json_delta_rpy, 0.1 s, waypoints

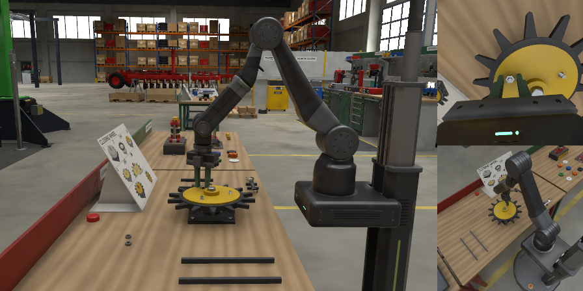R 524 -52 97, 1 0 -100, -88 47 -1, 28. Base. Camera 491 1293 510, -2 -98 -19, -100 2 1

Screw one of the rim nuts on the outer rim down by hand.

{"arm": {"position": {"x": 0.2, "y": 0.0, "z": 0.2}, "rotation": {"roll": 0.0, "pitch": 0.1, "yaw": 27.0}}, "base": {"forward": -0.2, "left": 0.1, "turn_left": 0.0}}
